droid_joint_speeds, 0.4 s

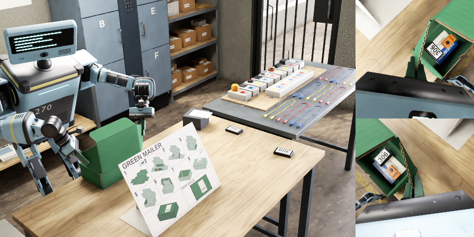R joints 121 39 -92 85 -83 58 -13, 645 -156 152, 31 42 -85, 84 -55 4, 2. L joints 98 36 -56 87 -104 78 -12, 641 158 154, 34 -42 -85, -82 -57 -4, 2. Torso joints 387. Base. Camera 1947 -868 1021, -65 63 -44, 71 70 -5

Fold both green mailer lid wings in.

[0.11, 0.01, -0.16, 0.38, -0.57, -0.08, 1.25, 1.00, -0.04, 0.00, -0.07, 0.35, -0.45, 0.05, 1.03, 1.00, 0.000, 0.000, 0.000, 0.000]
